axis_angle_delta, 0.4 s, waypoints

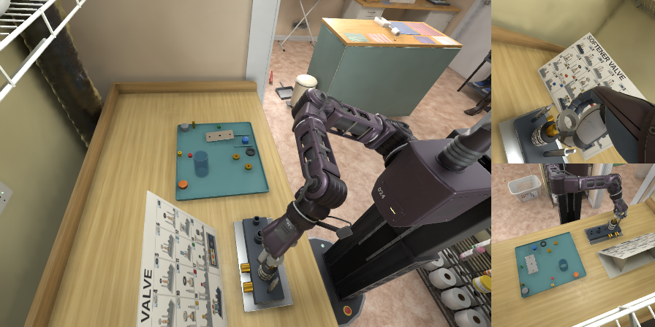R 511 120 188, 0 0 -100, 89 46 0, 36, tips 13 15 105, 20 63 106, 6 63 105, -9 35 47, -18 35 43. Base. Camera 656 282 723, -17 -63 -76, -98 16 9

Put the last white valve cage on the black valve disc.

position: 0.0 -0.2 -1.9; gripper: 2.1; thumb: 0.1 1.3 -0.2; index: -0.1 -0.7 -0.1; middle: 0.0 -0.6 -0.2; ring: 0.0 0.0 0.0; little: 0.0 0.0 0.0
base: 0.0 0.0 0.0
